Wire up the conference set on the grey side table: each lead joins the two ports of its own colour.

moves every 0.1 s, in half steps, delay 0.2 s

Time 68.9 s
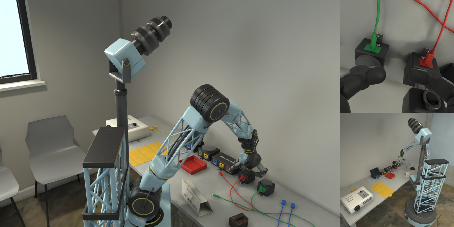C522 R628717569529594516423513562033t500470657i530625657m500527660r470625657e542583492

R594500423480476510500
R588500433481478523500e583560448
R581502437484480533500e585566475
R581504440488482538500e585570503
R576508443489484537500e585574514
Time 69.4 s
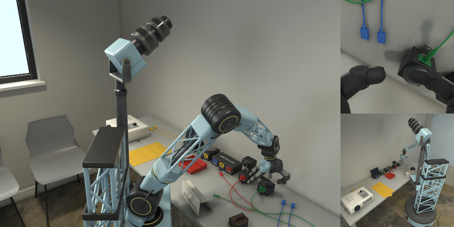C522 R651717549528595511411521541034t500470658i530625657m500527660r470625657e554591480

R570514446492486530500e581578507
R557524455494488522500
R538540470497492514500
R520552486499496505500
R509554495
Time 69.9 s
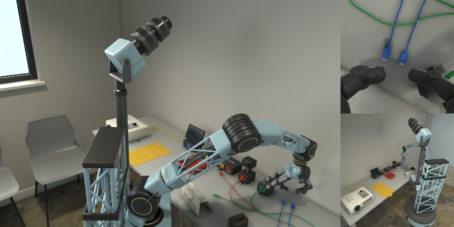C522 R669720535498600505404497527034t500470658i530625657m500527660r470625657e574610480

R502542499
R500524500
hold
hold
hold
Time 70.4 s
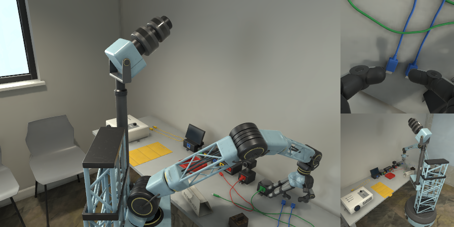C522 R671731533495600505403494525034t500470658i530625657m500527660r470625657e580617480

R501512502500498500500
R503526505500496500500
R506540506500494500500
R506544506499494498500
R505542504
